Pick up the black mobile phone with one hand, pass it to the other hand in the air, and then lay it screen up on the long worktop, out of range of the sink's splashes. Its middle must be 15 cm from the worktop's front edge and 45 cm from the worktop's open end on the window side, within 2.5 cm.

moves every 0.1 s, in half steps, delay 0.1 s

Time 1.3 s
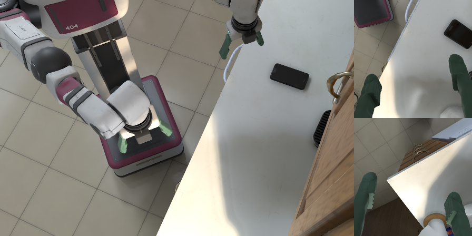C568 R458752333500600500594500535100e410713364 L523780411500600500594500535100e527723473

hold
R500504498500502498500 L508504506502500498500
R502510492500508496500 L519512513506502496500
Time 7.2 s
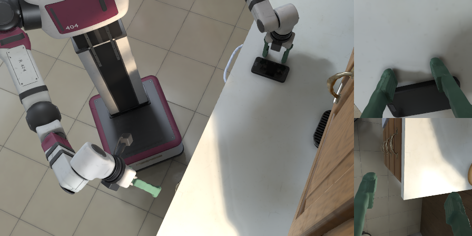C568 R451788316542591499573466441100e389761353 L557841439498600495592500461052e518769486

R447538519514526489500 L481500471
R449538518515528489500 L478500469
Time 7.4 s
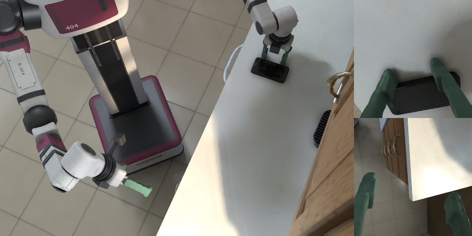C568 R445792318545589499566466433100e384769354 L555841436498600495592500460052e517770485

R453536518515528489500 L478500465498500500500
R457536518514528489500 L474500459
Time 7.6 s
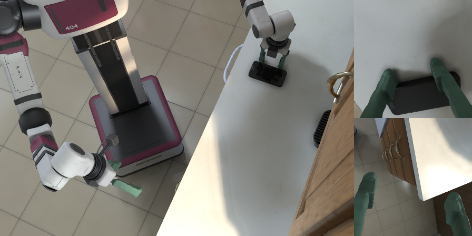C568 R439796320549587499557467424100e377776357 L553841432498600495592500460052e517773484

R461534516514528491500 L470500455
R465532514516528491500 L466500450
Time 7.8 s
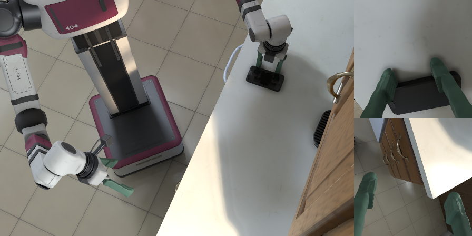C568 R435800322552585498547469417100e372782360 L550841427498600494592500460052e516776482

R469532512515528489500 L463500444498498500500
R474532509514528489500 L459500438
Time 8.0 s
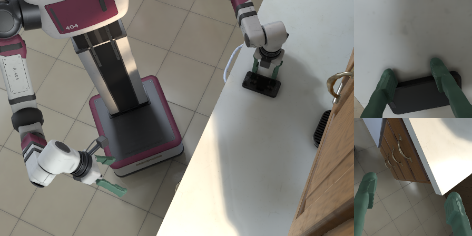C568 R431803324555584497536473411100e367786362 L546841422498600494592500460052e514780479

R476530507514528489500 L455500434
R480528505514528489500 L455500430498498502500
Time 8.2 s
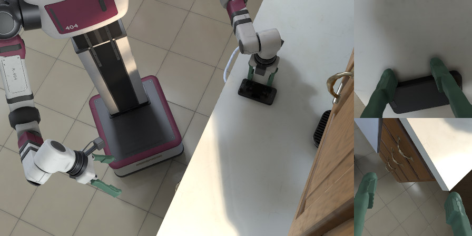C568 R429806324557582495528475407100e363790366 L542841417498600493592499461052e512785474

R486526505514528489500 L452500426
R490526504514528489500 L448500422
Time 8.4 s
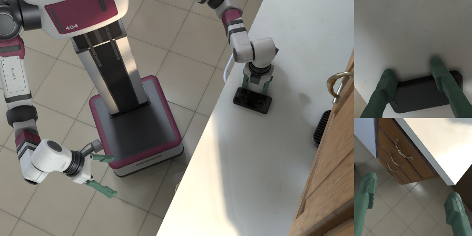C568 R426810325560579492513481403100e359793369 L536841407497600492592500462052e509790467

R494524502514526489500 L448500422498498500500
R498522500514528489500 L448500420498496500500
